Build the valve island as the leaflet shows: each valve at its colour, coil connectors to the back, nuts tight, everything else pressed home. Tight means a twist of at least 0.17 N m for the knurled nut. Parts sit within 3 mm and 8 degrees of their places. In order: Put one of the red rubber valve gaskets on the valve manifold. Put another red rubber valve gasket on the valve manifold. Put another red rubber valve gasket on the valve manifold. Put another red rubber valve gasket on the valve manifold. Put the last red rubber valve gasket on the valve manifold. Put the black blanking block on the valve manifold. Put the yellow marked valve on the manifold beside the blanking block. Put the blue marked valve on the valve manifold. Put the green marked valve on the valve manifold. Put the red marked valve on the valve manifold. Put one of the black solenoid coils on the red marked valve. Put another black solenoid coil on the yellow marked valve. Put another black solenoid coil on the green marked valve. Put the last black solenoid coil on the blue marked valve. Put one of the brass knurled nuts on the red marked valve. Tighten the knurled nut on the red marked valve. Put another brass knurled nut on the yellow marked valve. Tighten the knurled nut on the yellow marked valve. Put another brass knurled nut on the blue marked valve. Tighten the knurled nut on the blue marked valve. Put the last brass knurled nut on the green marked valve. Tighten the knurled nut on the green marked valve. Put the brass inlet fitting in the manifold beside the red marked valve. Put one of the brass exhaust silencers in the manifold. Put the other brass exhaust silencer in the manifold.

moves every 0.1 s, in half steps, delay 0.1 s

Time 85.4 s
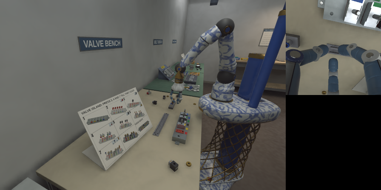C522 R568610480501600501434501425020t500482646i516509646m485509646e616485459

E486512
E463533
E440553
E433559
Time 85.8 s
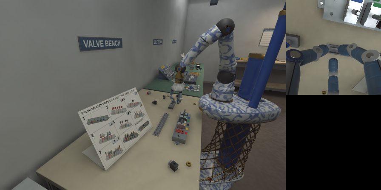C522 R568610480501600501434501425020t500482646i516509646m485509646e616485459

E449545
hold
hold
hold
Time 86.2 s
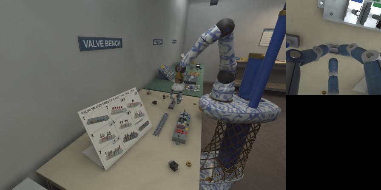C522 R568610480501600501434501425020t500482646i516509646m485509646e616485459

hold
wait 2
R491500527501506502500
R479500557503514503500
R466502586504528505500
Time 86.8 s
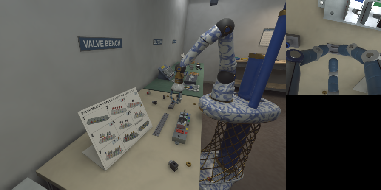C522 R567610482500600501433501426020t500482646i516509646m485509646e615485459

R457502606505540509500
R454504620506552511500e442528522
R453504625505560513500e440534523
R451506625506568515500
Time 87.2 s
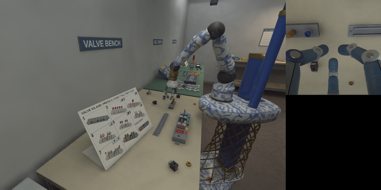C522 R559610504496600505415499448020t500482646i516509646m485509646e605490464

R453508625505572518500
R451510625503576518500
R451510625501578519500
R451512624497578520500e440560551
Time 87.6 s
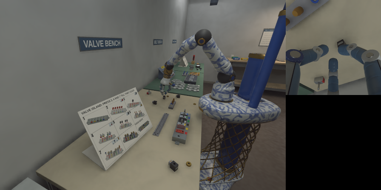C522 R548612531489599511401490498020t500482646i516509646m485509646e591499472

R451514625495578521500
R451516625494576519500
R451516624494572517500
R451516624492568518500
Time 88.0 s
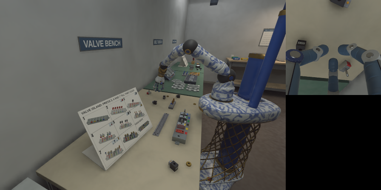C522 R538615558485598516418479552020t500482646i516509646m484509646e579514485

R451518624493562515500e476588590
R452520621492552514500e489594596
R455520611494542513500
R465516588497530510500
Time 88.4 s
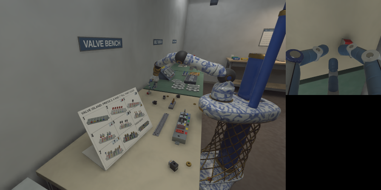C522 R527619584483597517452477584020t500482646i516509646m484509646e573533505

R474512561498518507500
R484506532
hold
hold
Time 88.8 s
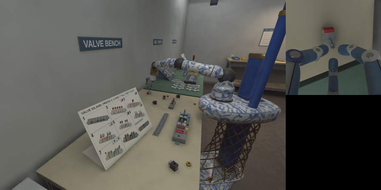C522 R522622598482597517466478591020t500482646i516509646m484509646e577546521

hold
hold
hold
R496502501503500501500
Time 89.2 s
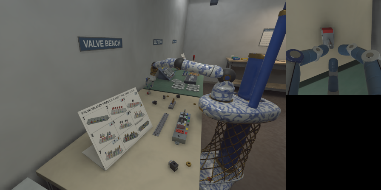C522 R521622598481597518466477591020t500482646i516509646m484509646e577546521

R493506503
R494512502501500502500
R498518501501500502500
R502524499
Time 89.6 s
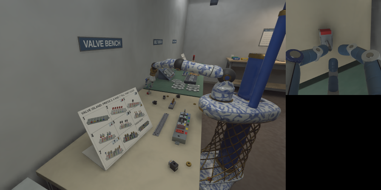C522 R520624599480596519466476591020t500482646i516509646m484509646e577547521

R500526500
R500522500
R500516500
hold
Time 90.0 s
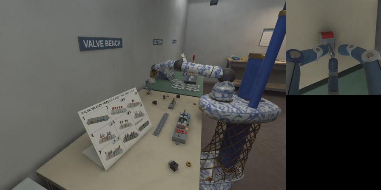C522 R520629599480596519466475591020t500482646i516509646m484509646e577549521

R500502500
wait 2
Rt500502500i499499500m502499500
Rt500504500i497498500m504498500
hold
Rt500504500i497498500m504498500
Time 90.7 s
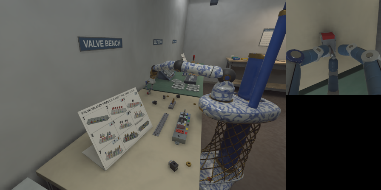C522 R520630599480596519466475591017t500483646i515508646m486508646e577550521

Rt500504500i496498500m504498500
Rt500504500m504498500
Rt500500501i496498500m504498500
Rt500499500i496498500m499500500
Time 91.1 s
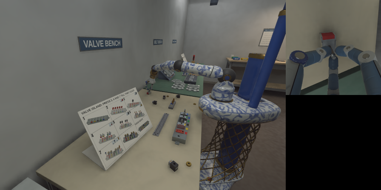C522 R520630599480596519466475591009t500488647i511506646m490506647e577550521

Rm499500500
Rt500501499i499500500m502499499
Rt500505498i496498497m507496497
Rt500506498i495497497m508495496
R502498499t500506498i494497497m508495496
R511488489i494496497
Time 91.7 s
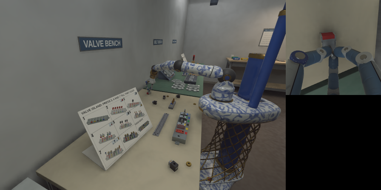C522 R520630599480596519466475591006t500488646i508505646m491506647e577550521

R526478477m508495496
R544482458t500506497i494496496
R555496447t500507497i493497496m509495495e486440435
R549510454t500508496i491496495m510494494
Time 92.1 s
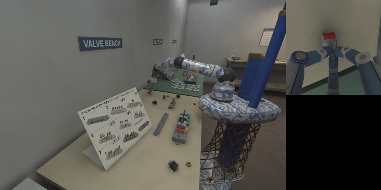C522 R526627594480596519466475591005t500488647i508504646m491505647e575541514

R534518470
R518514485i492496495
hold
hold
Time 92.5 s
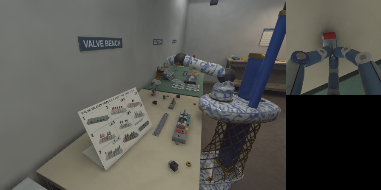C522 R533629587480596519466475591004t500489646i508504646m492506647e573535507

hold
Rt500505498i494497497m507495496
Rt500502499i498499499m502498499
Rt500499500i501500500m499500500
Rt500499500i501501500m499501500
Rt500498500i502501500m499501500
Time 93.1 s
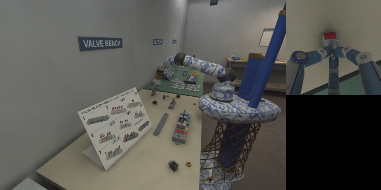C522 R533629587480596519466475591007t500488646i509505646m490507647e573535507

Rt500497500m498501500
Rt500494500i505503500m494503500
Rt500494500i506504500m493503499
Ri506503500
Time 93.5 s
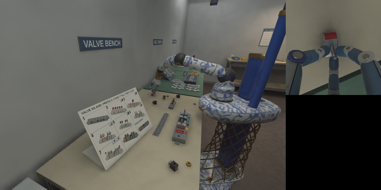C522 R533630587480596519466475591015t500484646i512507646m487509647e573535507

Rm497501500
hold
R499500503499500498500
R499500503497500497500
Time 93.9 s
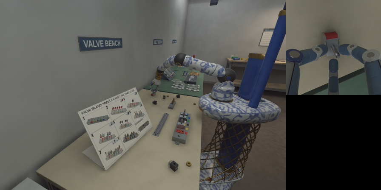C522 R533629587480596519466475591023t500481646i517509646m483510647e573535507

R497500503489500489500
R496500501481500479500
R495502504476500475500
R498504505476500475500
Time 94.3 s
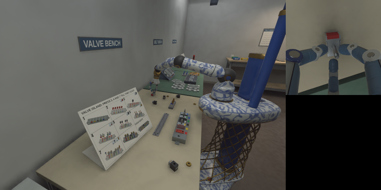C522 R533630587491599509464488593023t500480646i517510646m483510647e574540511

R501502504485500484500
hold
hold
hold
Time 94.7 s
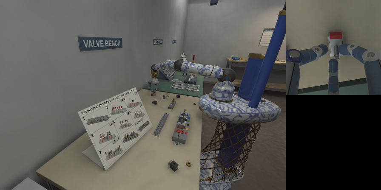C522 R533630587501600501464500593023t500480646i517510646m483510647e577549521

hold
hold
R496500501500498500500t500501500i499499500m502498499
R495502504500496500500t500505498i494497498m507496497
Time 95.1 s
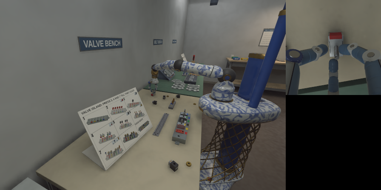C522 R533630587500600500464500593023t500480646i517510646m483510647e577549521

R494506507500494500500t500501500i499500500m502499499
R493510505500494500500t500504499i496498498m505497498
R496512501t500498501i502501501m497502501
R498512501m497501502
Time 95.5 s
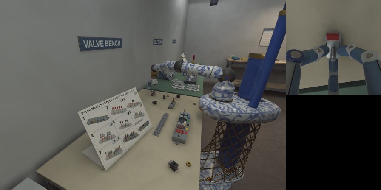C522 R531632588501600500460500592015t500484646i514508645m487507645e578551523

R501508502
hold
R500500500
hold
Rt500502500i498499500m503499499
Rt500505500i497498500m505497499
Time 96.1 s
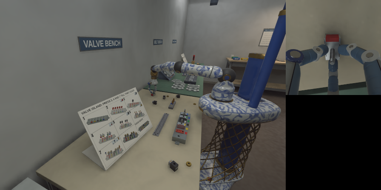C522 R531633588501600500460500592020t500482646i515509646m484509647e578553524

Ri496498500
Rt500505500i496498500m504498500
Rt500505500i496498500m504498500
Rt500503500i496498500
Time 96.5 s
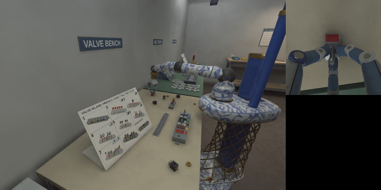C522 R531633588501600500460500592011t500486647i512507646m488506646e578553524

Rt500499500i496498500m504498500
Ri496498500m499500500
Rt500504498i497498498m503498498
Rt500508497i493496495m507496495
R500496500500498500500i494497496
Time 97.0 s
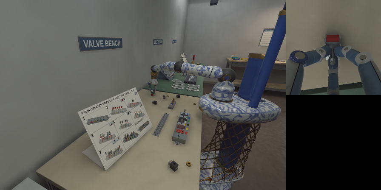C522 R531633588501600500460500592007t500487647i509505647m490505647e578553524

R499478498t500506498
R499454492500496500500t500505498m506496497
R491428471500490500500
R484412446500484500500i494496496m507496496
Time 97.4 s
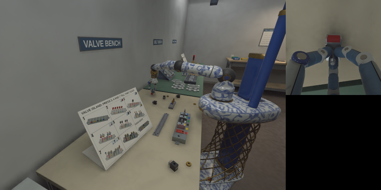C522 R531629588500600500458500591005t500489647i508505646m491506646e577549523

R478416419499478498500t500506497i493495496m508495496e481430422
R476430396499472498500t500507496i492495495m509495495e480436403
R474454380499468498500m510495495
R475476373499466498500
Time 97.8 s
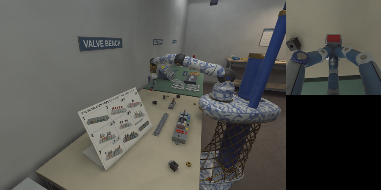C522 R527612572500600501445499583005t500490646i508505646m491505646e574534507

R480490369499464498500
R485496365499462498500e504460398
R489498365499458498500e510466402
R495500367499456498500e519466409
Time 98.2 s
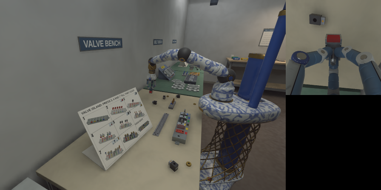C522 R523609544500600501425499566004t500490646i508505646m491506646e573524484

R502500369499456498500e528464417
R507498367499456498500e534464421
R514498368499456498500e538464426
R519498369499454498500e543464428
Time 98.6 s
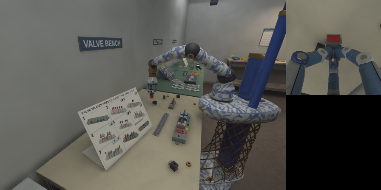C522 R523609516500600501408499538004t500490646i508505646m491506646e579516465

R524498371499454498500e546466435
R530498371499454498500e550468440
R535498373497456499500e554470445
R541498376499458498500
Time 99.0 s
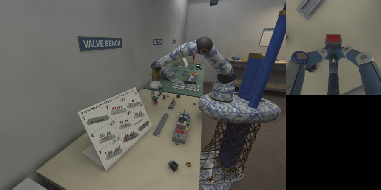C522 R528609488500600501400500505004t500490646i508505646m491506646e590508451

R546500378499458498500
R552500378499460498500
R558498382499462498500
R563500384499464498500e563480463
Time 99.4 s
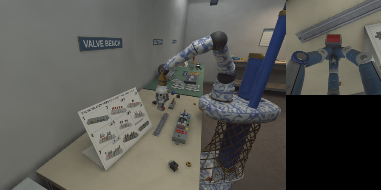C522 R538609461500600501404500474004t500490646i508505646m491506646e603501441

R566504387500468500500e561484464
R568508391500472500500e557488470
R567522400499474498500e547496472
R561538413497480499500e534508470
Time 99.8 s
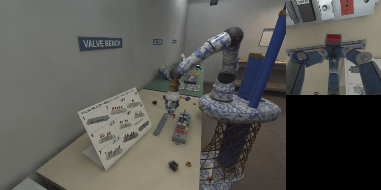C522 R552610437500600501413500451004t500490646i508505646m491506646e616497434

R545546438497486499500
R526542467499490498500
R510524488
hold
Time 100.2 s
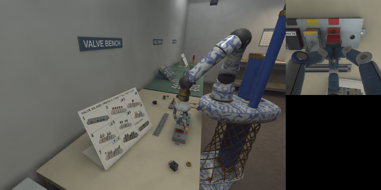C522 R562619423500600501420501441004t500490646i508505646m491506646e620500428

R501500502
hold
hold
hold
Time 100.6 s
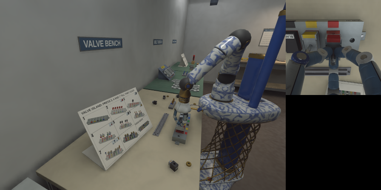C522 R562620423501600501420501440004t500490646i508505646m491506646e620501428

R500502500500498500500
R500506500500494500500
R501508502
R501508502
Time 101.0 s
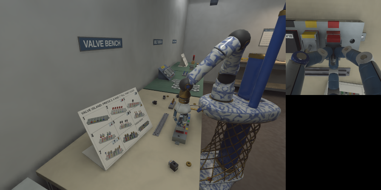C522 R562621423501600501421501438004t500490646i508505646m491506646e620501427

R500510500t501507497i492496496m510495494
R500510500
R500512500
R500514500
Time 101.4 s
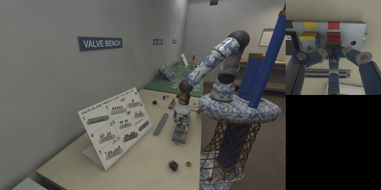C522 R562623423501600501421501438004t500490646i508506646m492506646e618502427

R500514500
R500516500
R500520500t501507496i493497496
R500522500t500507497i492494495m508494496
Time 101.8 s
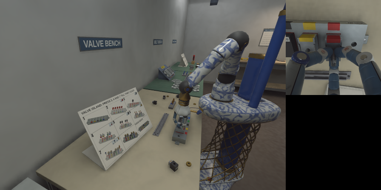C522 R562625423500600501421501438004t500491646i508506646m492506645e617503427

hold
R498518501500500500500
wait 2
R498514501t500503499i496497498m504497498
R498508501t500499500i499500500m501500500
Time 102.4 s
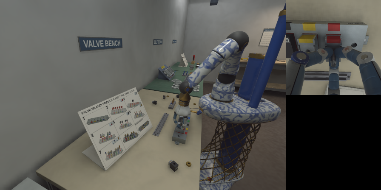C522 R563625423500600500421500438004t500491645i508506645m492506646e617503427

R498504501i501500500m499500500
R498496501t500498500i502501500m499501500
R498478501t500498500m498501500
R497458497t500497500i502502500m498501500
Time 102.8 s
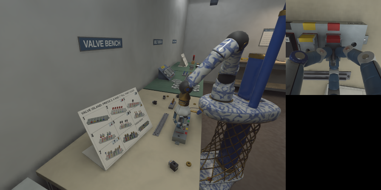C522 R562624423500600501421501438008t500488646i510507646m491507646e617502427

R490440474500506500500t500491500i509505500m492504500
R477434445500512500500t500484500i513507501m487506500e529498485
R464448411500518500500t500484500
R456470390500524500500t500492501
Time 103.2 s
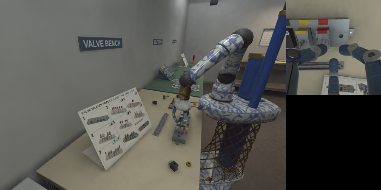C522 R559612415500600500418500443029t500476646i519512646m482511646e622500427

R450490380500530500500t500499501
R449508378500534500500
R452532384498534501500t500502500
R454552389499534503500e456608457
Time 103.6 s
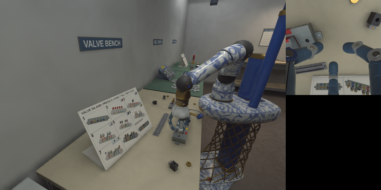C522 R549611390501600501407501463039t500472647i523514646m477513646e619513417

R461566402498528501500e454614468
R466574415496522501500
R474566437496516501500
R482550458496510501500
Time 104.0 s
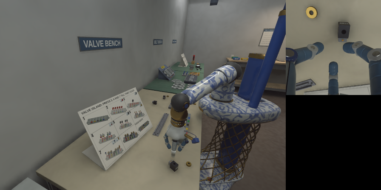C522 R541625370500600502402501481038t500473647i523514646m477513646e608537410

R491526478
R497510493
hold
hold
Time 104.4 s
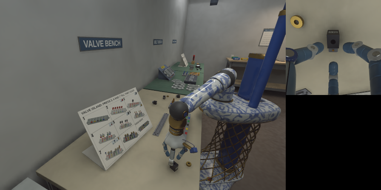C522 R539630366500600501401500484038t500473647i523514646m477513646e603546411

R500508500
R502516499
R502524499
R500528500
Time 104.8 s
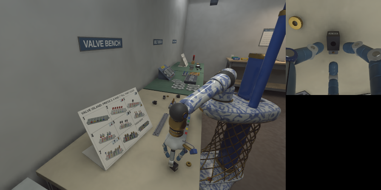C522 R539632366500600501401500484038t500473647i523514646m477513646e603547411

R500524500
R500518500
hold
hold
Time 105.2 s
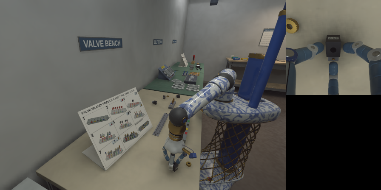C522 R539637366500600501401500484038t500473647i523514646m477513646e603550411

hold
R500500500t500506500i496497500m504498500
Rt500511500i491494500m508495500
Rt500503499i496498499m503498499
Rt500501500i499499500m500500501
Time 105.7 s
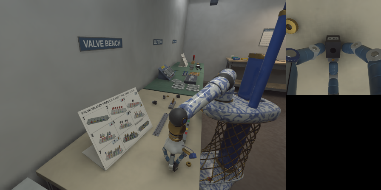C522 R539637366500600501401500484031t500477647i520512647m480512646e603550411

Rt500503499i497498498m502499499
Rt500507498i493495497m507496497
Ri493496497m506496497
Rt500504498i495496498m504497498
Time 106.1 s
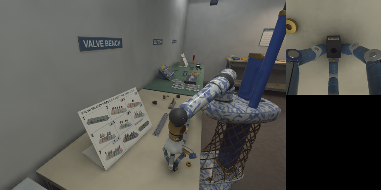C522 R539637366500600501401500484027t500479647i519511646m481511646e603550411

R501486502t500505499i494496498m504498499
R501466502500498500500
R504438511500494500500t500505498
R509408524500488500500m505497498
